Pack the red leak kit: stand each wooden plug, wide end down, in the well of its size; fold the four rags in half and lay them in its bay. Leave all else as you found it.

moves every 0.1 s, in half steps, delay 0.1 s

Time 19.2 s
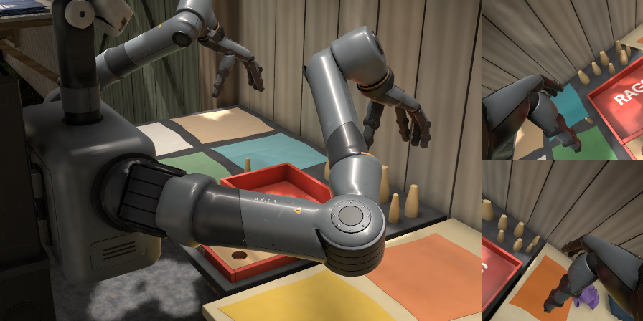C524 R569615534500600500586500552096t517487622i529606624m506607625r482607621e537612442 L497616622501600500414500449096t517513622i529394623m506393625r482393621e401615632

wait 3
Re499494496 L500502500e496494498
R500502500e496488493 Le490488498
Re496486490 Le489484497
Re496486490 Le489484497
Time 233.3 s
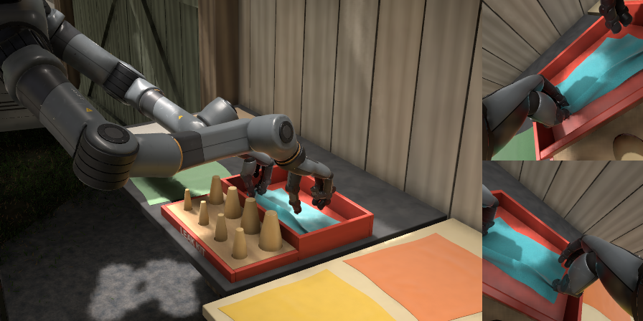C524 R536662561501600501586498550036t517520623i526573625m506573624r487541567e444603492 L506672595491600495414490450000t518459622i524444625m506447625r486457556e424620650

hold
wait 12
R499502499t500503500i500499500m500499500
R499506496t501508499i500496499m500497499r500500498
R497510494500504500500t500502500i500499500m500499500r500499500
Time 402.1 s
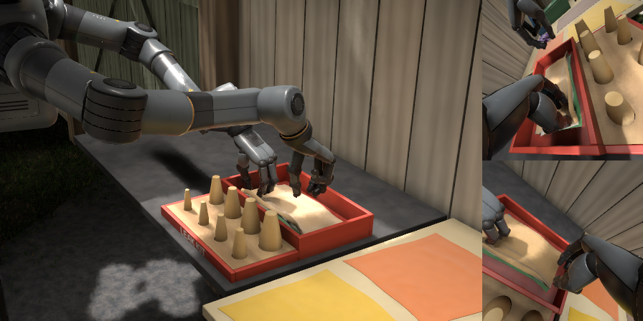C524 R534650556488599493586514550023t517527624i525566624m506566624r487540567e449583490 L506670594500600500423500563023t517473624i525434625m506433624r487460567e430600676

L496506498
L497506500
L497504500
hold
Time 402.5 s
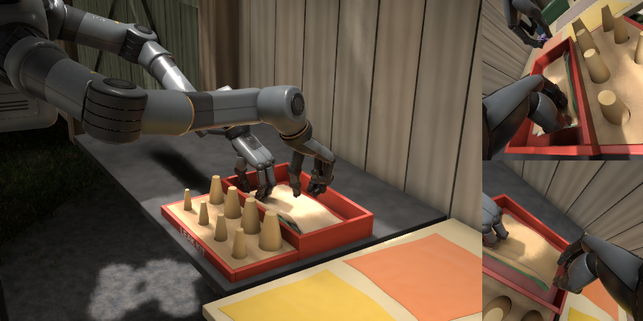C524 R534650556488599493586514550023t517527624i525566624m506566624r487540567e449583490 L505671593500600500423500563023t517473624i525434625m506433624r487460567e430601676

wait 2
L500498500
L500494500
L500488500
L500484500
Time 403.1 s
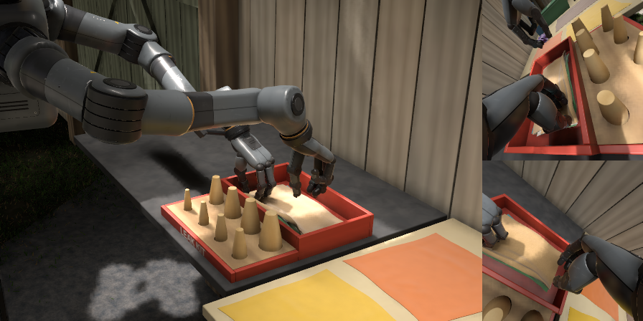C524 R534650556488599493586514550023t517527624i525566624m506566624r487540567e449583490 L505671593500600500423500563023t517473624i525433625m506433624r487460567e430601676

L499478499
L497474500
L500468503
L501464504
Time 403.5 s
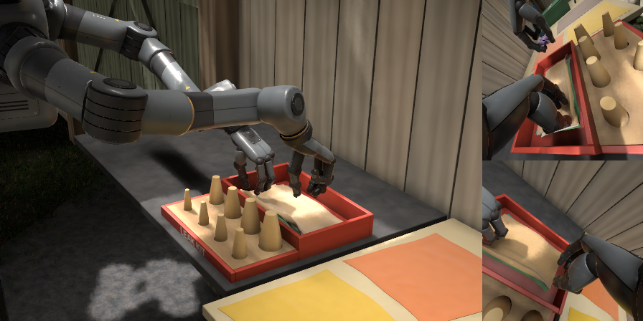C524 R534650556488599493586514550023t517527624i525566624m506566624r487540567e449583490 L505666593500600500423500563023t517473624i525433625m506433624r487460567e430599677

L500458506e504472513
L498456507
L498458507
L500460506
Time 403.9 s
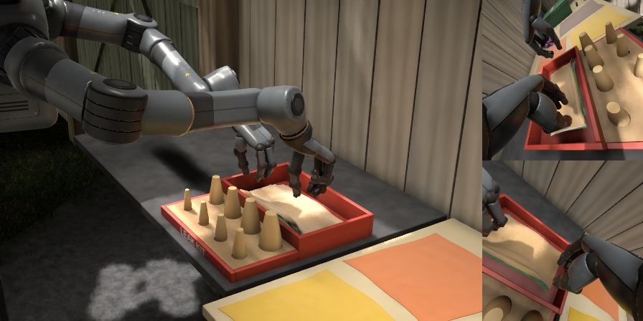C524 R534650556488599493586514550023t517527624i525566624m506566624r487540567e449584490 L505658595500600500423500563023t517473624i525433625m506433624r487460567e430594680

L500466506
L500470503
L500478503
L500484503
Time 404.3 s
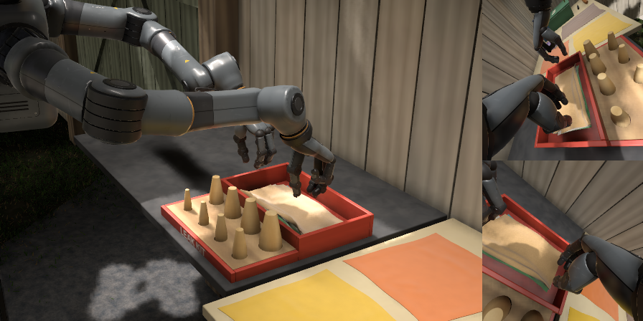C524 R534650556488599493586514550023t517527624i525566624m506566624r487540567e449584490 L505650596500600500423500563023t517473624i525433625m506433624r487460567e430590682

L500488503
L501492501
L500496500
hold
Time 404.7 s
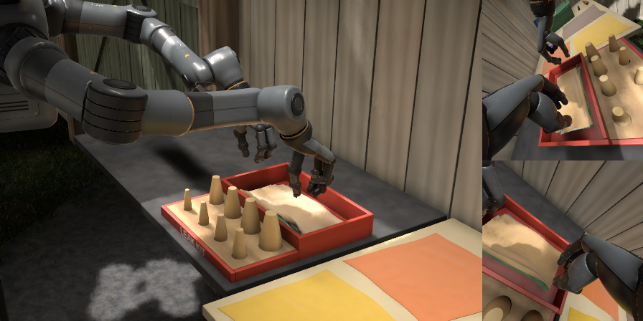C524 R534650556488599493586514550023t517527624i525566624m506566624r487540567e449584490 L505648596500600500423500563023t517473624i525433625m506433624r487460567e430589683

hold
hold
R500496500t500495500i501506500m500506500 L497496503t500506500i501495500m500495500
R500492497t500489500i501511500m500511500 L497492506t500511500i501489500m500489500
R502484496500502500500t500484500i501515500m500516500e496484496 L493486510500496500500t500516500i501485500m500485500
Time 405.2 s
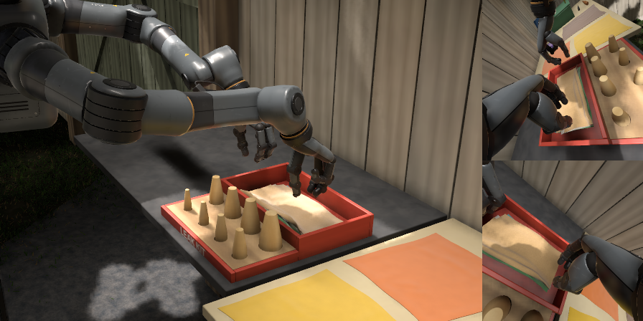C524 R534650555488599493586514550029t517524624i526570624m506570624r487540567e449584490 L505647597500600500423500563029t517476624i526431625m506430624r487460567e430588683

R502476493501504499500t500482500i502517500m500517500 L490480515500494500500t500517500i502483500m500483500
R503466492500504497500t500482500i502517500m500517500 L485472522500492500500t500518500i502483500m500483500
R502460487500506497500t500482500i502517500m500517500 L479468528500490500500t500518500i501485500m500483500
R504452480501508499500t500483498i502516499m500517500 L475462534500488500500t500517499i502484499m500483500
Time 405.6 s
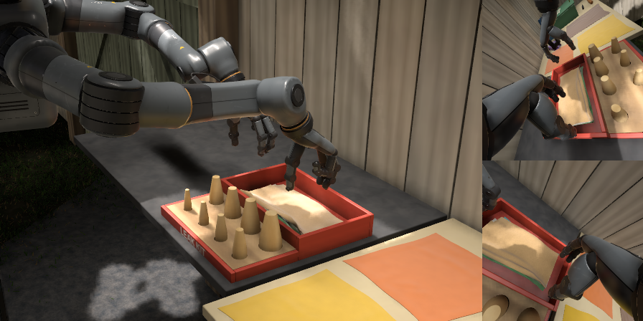C524 R534644554489599494587513548072t517503624i528591625m506591625r487540567e448580489 L502642600500600500420500560071t517497624i528409625m506409625r487460567e428587686

R504448472503510497500t500488498i501512499m500513500 L470460539500486500500t500513498i501487498m500487500
R503448462502514496500t500493498 L464462544500484500500e470478541
R502456452502516496500 L460466548500484500500e466478543
R501466445502516496500 L456472549500484500500e459480547
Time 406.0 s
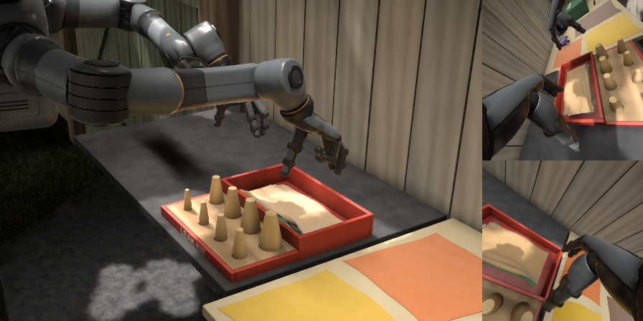C524 R535633547491600496591510540096t517488622i529606623m506606625r487540567e445575486 L495634609501600500414501550096t517512622i529396624m506394625r487460567e423583695

R499474441502518496500 L454482551500482503500
R499480441500518497500 L453486552500482503500
R499484443500516497500 L453488552501482501500
R498488445500516497500 L452488551500482500500
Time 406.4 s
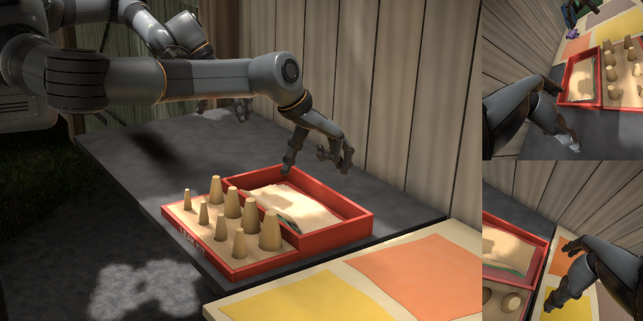C524 R535628534493600498596507528096t517487622i529606623m506606625r487540567e438569482 L485630620500600499408501539096t517513622i529396624m506393625r487460567e413580705

R499486446502516496500 L452490551500482500500
R498488445502516496500 L451488553501482501500
R499488446500516497500 L453488552501482501500
R498488448500516497500 L453490549500482503500
